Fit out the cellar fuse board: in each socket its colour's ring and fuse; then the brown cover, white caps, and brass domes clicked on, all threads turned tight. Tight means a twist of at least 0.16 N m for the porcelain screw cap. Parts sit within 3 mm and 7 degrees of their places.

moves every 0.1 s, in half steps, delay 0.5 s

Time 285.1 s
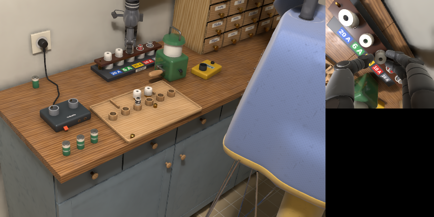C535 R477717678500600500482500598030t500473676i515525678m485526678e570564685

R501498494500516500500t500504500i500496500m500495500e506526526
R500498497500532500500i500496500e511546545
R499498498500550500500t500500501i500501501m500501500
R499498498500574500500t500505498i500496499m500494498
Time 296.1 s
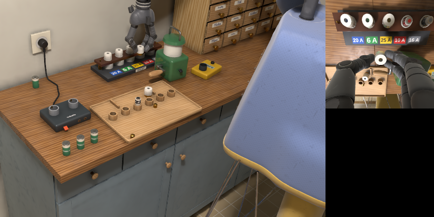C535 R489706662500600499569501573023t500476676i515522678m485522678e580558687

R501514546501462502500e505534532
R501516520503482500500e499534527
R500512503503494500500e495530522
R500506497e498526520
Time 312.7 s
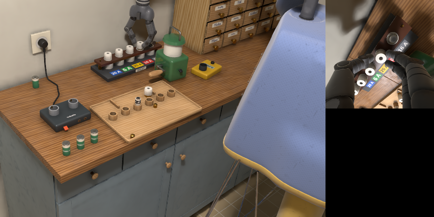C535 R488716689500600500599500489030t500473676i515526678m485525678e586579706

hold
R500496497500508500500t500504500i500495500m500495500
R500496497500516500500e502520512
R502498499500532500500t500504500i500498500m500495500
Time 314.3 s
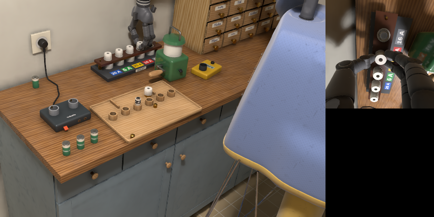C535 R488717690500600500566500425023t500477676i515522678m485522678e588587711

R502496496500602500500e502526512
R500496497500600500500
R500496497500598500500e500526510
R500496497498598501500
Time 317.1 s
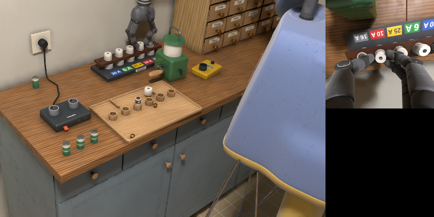C535 R489715689500600500417500444028t500474676i515525678m485524678e590594715

R497496497501400502500
R497496497501400502500e494478487
R500496497501398502500
R499496496500396500500e489476483
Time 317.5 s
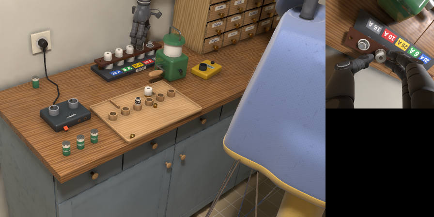C535 R489715690499600500473500404030t500473676i515526678m485525678e590591714

R499498496502396499500
R498498494503396500500e488472479
R501496494501396502500
R502496496500396500500e492474481
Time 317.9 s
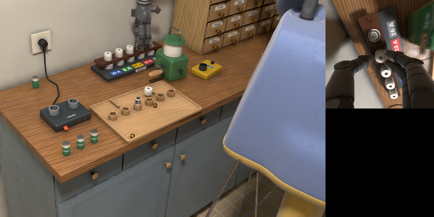C535 R488715689500600500552500415030t500473676i515526678m485525678e588585710

R502496496500396500500
R499496496501394502500e489474478
R501496494501394502500
R502496496501396502500e487472475
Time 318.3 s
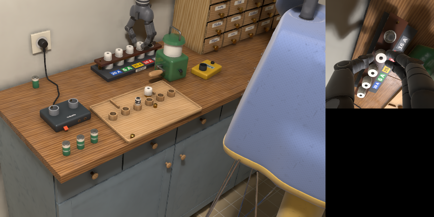C535 R488715689500600500594500465030t500473676i515526678m485525678e586580706

R503498497500396500500
R502498496500396500500
R502502496500398500500
R503504497501400502500e491496492
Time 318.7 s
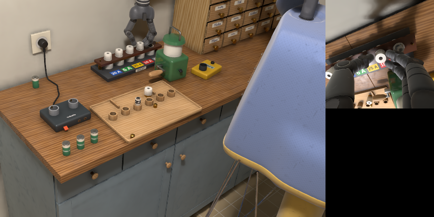C535 R488715689500600500592500539030t500473676i515526678m485525678e585574702

R503506497501400502500e495508504
R503506497500410500500e496514508
R503502497500444500500
hold
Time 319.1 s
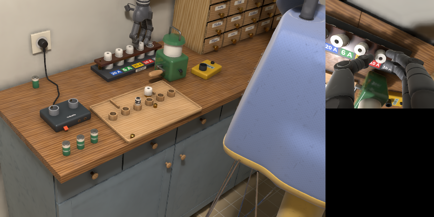C535 R488716688500600500540500592030t500473676i515526678m485525678e582567696

hold
hold
R500496497500506500500t500504501i500494500m500495500e500516513
R499498498500516500500e505528525
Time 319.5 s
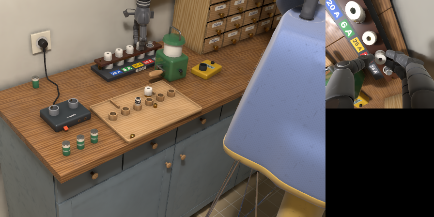C535 R489717689500600500475500597030t500473676i515526678m485525678e582567695

R499498498500532500500t500504500i500494500m500499500e511550542
R499498496500550500500t500504498i500497499m500498499e517572556
R500500497500574500500t500510496i500494497m500492497e517576556
R502500499500594500500t500516493i500489495m500486495
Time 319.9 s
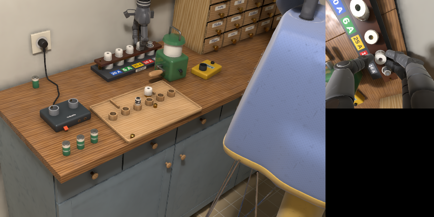C535 R489717688500600500473500596029t500474676i515525678m485525678e582567695

R500498497499604498500t500516493i500488495m500486495
R500496497499606498500t500517494i500488496
R500496497500604500500e500532516
R500496497500602500500
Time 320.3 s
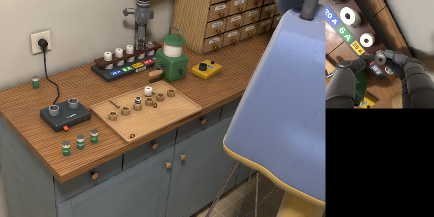C535 R488717688500600500499500600025t500476677i515522679m485524678e585575702

R500496497500600500500
R500496497499600498500e499530514
R500496497499600498500
R500498497500600500500
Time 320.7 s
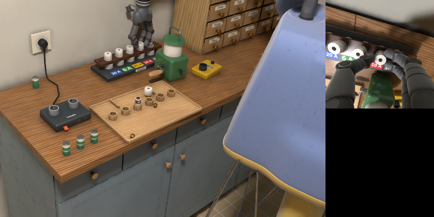C535 R488717689500600500567501574022t500477676i515521677m485522677e587585709

R500496497500600500500e500528513
R500496497500600500500
R500498497500600500500
R500496497500600500500e502528512
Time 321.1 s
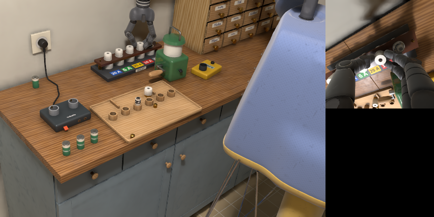C535 R488717689500600500600500501022t500477676i515521678m485522677e588592713

R500496497499600498500
R500498497500600500500e502524509
R500498497500600500500
R500496497500602500500e502524509
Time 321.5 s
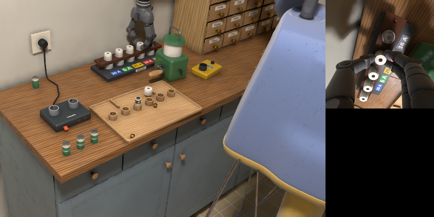C535 R488718690500600500581500442022t500477676i515521678m485522678e589595715

R499498498498602501500
R499498498498600501500e502524509
R499496498500600500500
R497498497500602500500
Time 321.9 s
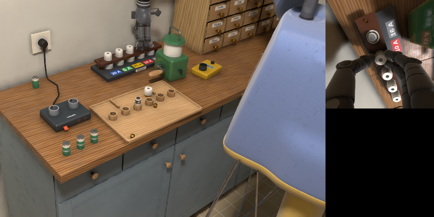C535 R489718689500600501514500401022t500477676i515521678m485522678e590602718

R497498497500602500500e497522505
R499498498500600500500e496510501
R499496498500592500500e494482492
R497498500500580500500e490456482
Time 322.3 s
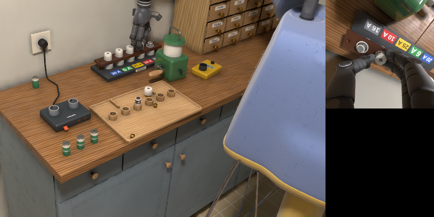C535 R489718689500600500452499412022t500477676i515521678m485523678e591605719

R499498498502564499500e489452480
R499498498502548499500
R500498500500526500500
R500496500500510500500
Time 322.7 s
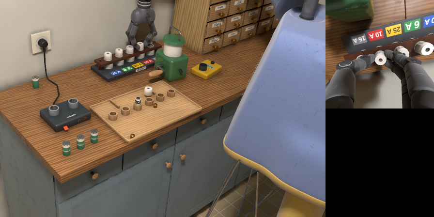C535 R489718689499600500406499465022t500477676i515520678m485523678e591608720

R502498499500498500500
hold
hold
hold
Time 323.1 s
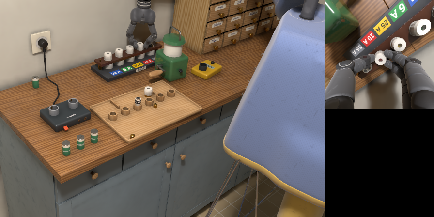C535 R489718688500600500400500505022t500477676i515519678m485523678e590601718

hold
R502496499t500512496i500493498m500489497
R502496499502502499500t500503499i500498499m500497499
R502494499t500499500i500501500m500501500
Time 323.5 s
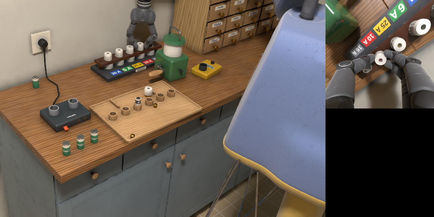C535 R489718688500600500400500504022t500477676i515520678m485523678e590601718

R500492497t500498500i500502500m500502500
R502480499t500497500i500503500m500503500e502478493
R502466499t500496500i500505500m500504500e503456485
R501456494501496502500t500495500i500507500m500505500e506456485
R503458485500486500500m500502500e504470489
R503472469500466500500i500503500e498480491
R506488454500444500500e491484489
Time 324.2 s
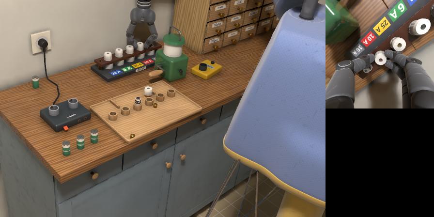C535 R489717688500600500400500505026t500475677i515522678m485526678e590601717

R510498430502422499500e484486487
R514498413502408499500e480480482
R515496402500402500500e477474478
R516498396500400500500e475486482
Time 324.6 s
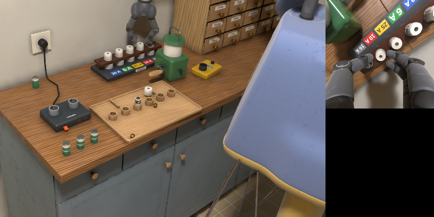C535 R490709687500600500400500498038t500470677i515529678m485530678e591591714

R517498395500398500500e470494483
R516500396499398498500e467490478
R516498396499400498500e463480471
R516500396500400500500e459478466
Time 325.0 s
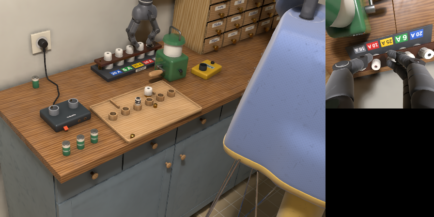C535 R492709672500600501418500443038t500469677i515529678m485530678e587586710

R516508396500400500500e455482464
R517520398499400498500e450492464
R516532399499398498500e441502463
R514540406500400500500e438506463
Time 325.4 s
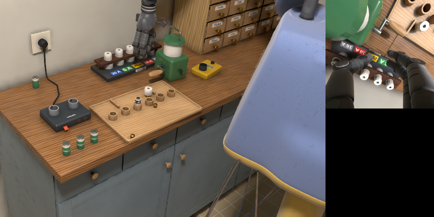C535 R495709654500600501468501405038t500469677i515529678m485530678e582583706

R512540420500412500500e444510466
R509534438499430498500e456514474
R507524461499454498500e473512486
R506516479498476501500e486512496
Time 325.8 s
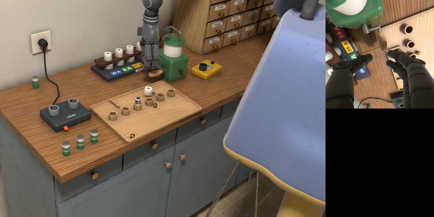C535 R498711632500600501539501408038t500469677i515529678m485530678e572578698

R502508490498490501500
hold
hold
hold
